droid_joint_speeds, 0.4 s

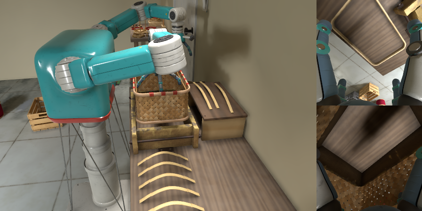R joints 101 41 -76 118 -76 85 95, 333 -66 195, -1 0 -100, -100 -4 1, 126, tips 0 -91 108, 102 0 102, 0 94 110, -102 0 102. L joints 97 68 -79 103 -74 89 -29, 459 259 228, 0 0 -100, 10 -99 0, 126, tips 0 78 120, 78 0 120, 0 -77 120, -77 0 120. Torso joints 393. Base. Camera 281 -996 628, 4 87 -49, 100 -7 -3

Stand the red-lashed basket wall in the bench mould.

[-0.07, -0.02, -0.03, 0.00, -0.08, -0.06, -0.02, 0.00, 0.000, 0.000, 0.000, 0.000, 0.000, 0.000, 0.000, 0.000, 0.000, 0.000, 0.000, 0.000, 0.00, 0.00, 0.00, 0.00, 0.00, 0.00, 0.00, 0.00, 0.000, 0.000, 0.000, 0.000, 0.000, 0.000, 0.000, 0.000, 0.000, 0.000, 0.000, 0.000, 0.000, 0.000, 0.000, 0.000]
